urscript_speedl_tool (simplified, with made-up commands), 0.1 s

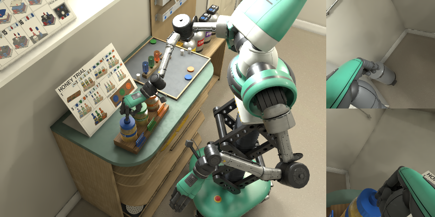R -172 1114 937, -34 91 -25, -82 -41 -40, 0, tips 21 44 81, 17 48 125, 7 43 74, -10 40 66, -22 38 59. L 74 1112 551, 0 100 -1, 79 1 61, 96, tips 15 12 123, 21 -106 124, 4 -106 125, -12 -107 122, -28 -104 102. Base. Camera 2083, 0 74 67, 100 1 0

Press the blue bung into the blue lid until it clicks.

right: speedl(in_tool([0.006, 0.028, -0.078, 0.00, 0.00, 0.00]), a=5)
right: rq_move(255)
right: set_thumb([0.000, 0.000, 0.000])
right: set_index([0.000, 0.000, 0.000])
right: set_middle([0.000, 0.000, 0.000])
right: set_ring([0.000, 0.000, 0.000])
right: set_little([0.000, 0.000, 0.000])
left: speedl(in_tool([0.000, 0.000, 0.000, 0.00, 0.00, 0.00]), a=5)
left: rq_move(0)
left: set_thumb([0.000, 0.000, 0.000])
left: set_index([0.000, 0.000, 0.000])
left: set_middle([0.000, 0.000, 0.000])
left: set_ring([0.000, 0.000, 0.000])
left: set_little([0.000, 0.000, 0.000])
set_base([0.000, 0.000, 0.00])
